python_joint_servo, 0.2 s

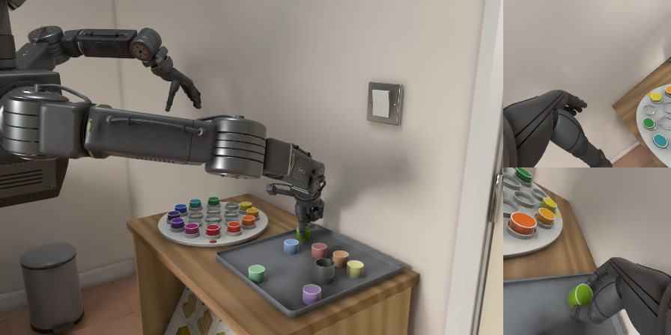R joints 82 37 -106 66 105 -32 -19, 647 -191 29, 0 0 -100, 76 65 -1, 18, tips 13 17 104, 13 59 105, 5 36 61, -8 34 54, -18 33 49. L joints 129 54 -116 112 81 -67 59, 536 216 303, 0 0 -100, -100 0 0, 81, tips 13 10 103, 18 -89 104, 3 -90 105, -11 -90 102, -24 -88 86. Torso joints 743. Base. Camera -52 -960 481, 55 79 -27, 82 -58 -1
right.servo_j([1.427, 0.639, -1.858, 1.148, 1.824, -0.558, -0.327])
right.gripper.move(0.018)
right.move_thumb(0.013, 0.017, 0.104)
right.move_index(0.013, 0.059, 0.105)
right.move_middle(0.005, 0.036, 0.061)
right.move_ring(-0.008, 0.034, 0.054)
right.move_little(-0.018, 0.033, 0.049)
left.servo_j([2.248, 0.939, -2.025, 1.950, 1.421, -1.167, 1.037])
left.gripper.move(0.081)
left.move_thumb(0.013, 0.010, 0.103)
left.move_index(0.018, -0.089, 0.104)
left.move_middle(0.003, -0.090, 0.105)
left.move_ring(-0.011, -0.090, 0.102)
left.move_little(-0.024, -0.088, 0.086)
torso.move(0.743)
base.move(0.000, 0.000, 0.000)

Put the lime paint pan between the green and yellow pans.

right.servo_j([1.481, 0.649, -1.873, 1.202, 1.792, -0.580, -0.255])
right.gripper.move(0.003)
right.move_thumb(0.014, 0.030, 0.101)
right.move_index(0.014, 0.047, 0.102)
right.move_middle(0.005, 0.036, 0.058)
right.move_ring(-0.008, 0.034, 0.052)
right.move_little(-0.017, 0.033, 0.048)
left.servo_j([2.249, 0.940, -2.025, 1.950, 1.421, -1.167, 1.037])
